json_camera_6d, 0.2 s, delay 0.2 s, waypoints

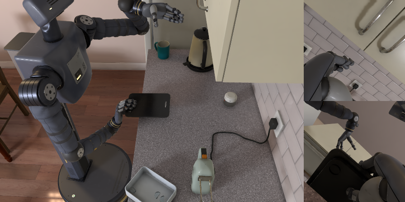R -85 21 1335, 93 -24 -28, -36 -79 -49, 9, tips 15 38 124, 22 63 125, 4 60 125, -12 58 122, -27 60 110. L 69 -329 1051, 45 75 -48, -89 38 -25, 96, tips 15 12 123, 21 -106 124, 4 -106 125, -13 -107 122, -28 -104 102. Camera 1014, -4 -70 -72
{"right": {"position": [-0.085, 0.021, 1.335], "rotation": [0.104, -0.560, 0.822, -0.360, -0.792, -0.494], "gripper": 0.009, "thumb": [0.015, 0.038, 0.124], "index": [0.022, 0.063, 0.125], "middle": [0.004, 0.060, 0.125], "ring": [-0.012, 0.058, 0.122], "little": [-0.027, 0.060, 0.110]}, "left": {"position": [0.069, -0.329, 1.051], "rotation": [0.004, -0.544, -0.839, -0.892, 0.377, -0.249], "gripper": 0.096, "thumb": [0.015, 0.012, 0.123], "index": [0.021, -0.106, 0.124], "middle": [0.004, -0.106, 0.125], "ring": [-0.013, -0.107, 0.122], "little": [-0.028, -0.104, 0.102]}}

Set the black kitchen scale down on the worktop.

{"right": {"position": [-0.085, 0.007, 1.401], "rotation": [0.102, -0.558, 0.824, -0.363, -0.792, -0.491], "gripper": 0.000, "thumb": [0.013, 0.059, 0.115], "index": [0.021, 0.051, 0.120], "middle": [0.004, 0.054, 0.122], "ring": [-0.012, 0.055, 0.120], "little": [-0.027, 0.059, 0.109]}, "left": {"position": [0.068, -0.328, 1.051], "rotation": [0.003, -0.544, -0.839, -0.892, 0.377, -0.248], "gripper": 0.096, "thumb": [0.015, 0.012, 0.123], "index": [0.021, -0.106, 0.124], "middle": [0.004, -0.106, 0.125], "ring": [-0.013, -0.107, 0.122], "little": [-0.028, -0.104, 0.102]}}
